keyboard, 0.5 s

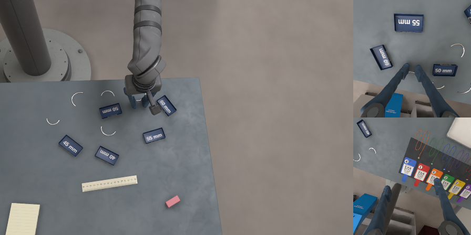R -434 904 375, 0 100 0, -78 0 -63, 124. L 70 1096 456, 0 100 -1, -98 0 -21, 17. Camera 1110, 16 92 35, 99 -17 0

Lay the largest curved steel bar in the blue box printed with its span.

L> a5 f1 w21 e3
